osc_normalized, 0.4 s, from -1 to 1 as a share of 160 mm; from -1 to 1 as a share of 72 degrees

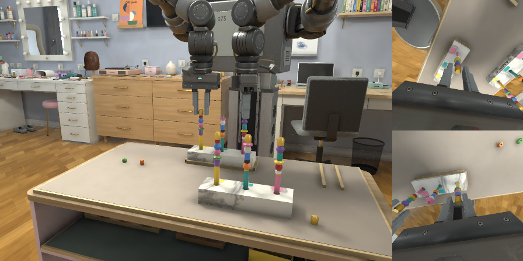R 428 1 180, -2 0 -100, 22 -97 0, 24. L 406 140 181, 0 0 -100, 89 45 0, 24. Base. Camera 1245 423 355, -85 -46 -25, -48 88 0

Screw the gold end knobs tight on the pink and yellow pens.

[0.000, 0.002, 0.003, 0.001, 0.002, 0.168, 0.80, 0.002, 0.002, 0.002, 0.001, 0.000, 0.167, 0.82, 0.000, 0.000, 0.000]
